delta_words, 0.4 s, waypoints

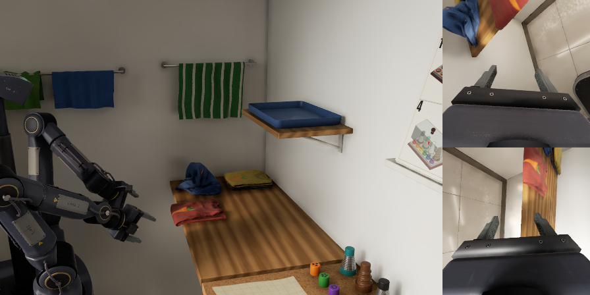R -270 652 1284, 50 58 64, 57 -78 26, 78. L -365 672 1525, 40 70 60, -18 70 -70, 84. Base. Camera 729, 0 27 96, 100 1 0

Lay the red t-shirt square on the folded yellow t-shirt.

R right 16 down 19 away 49 tipaway 5 ccw 1 tipright 6 L right 35 down 11 away 12 tipaway 11 cw 9 tipright 2 B500500500
